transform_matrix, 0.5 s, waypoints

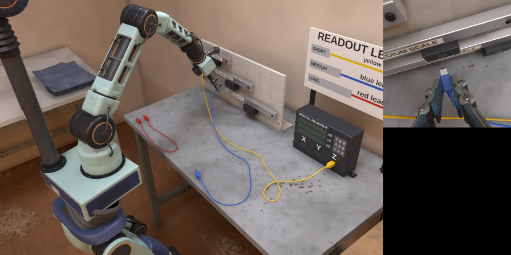R 704 74 145, 47 -10 -88, -22 -98 0, 16. Base. Camera -382 -889 919, 56 60 -56, 69 -72 -8
matrix: 0.855 -0.221 0.470 0.704 -0.195 -0.975 -0.104 0.074 0.481 -0.003 -0.876 0.145; gripper: 0.016
base: 0.000 0.000 0.000

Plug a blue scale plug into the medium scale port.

matrix: 0.855 -0.221 0.470 0.734 -0.195 -0.975 -0.104 0.064 0.481 -0.002 -0.877 0.145; gripper: 0.000
